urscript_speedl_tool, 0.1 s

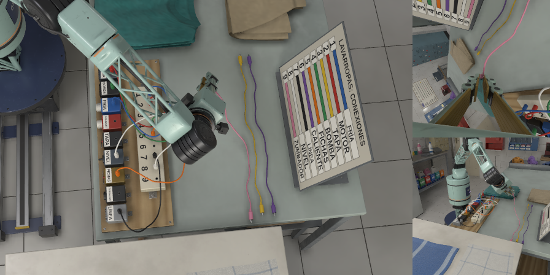R 64 1516 725, 13 61 78, -61 67 -42, 11. Base. Camera 1686, 4 94 34, 100 -4 0

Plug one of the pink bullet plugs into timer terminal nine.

speedl(in_tool([-0.019, 0.057, -0.096, -0.18, 0.19, -0.66]), a=5)
rq_move(255)
set_base([0.000, 0.000, 0.00])
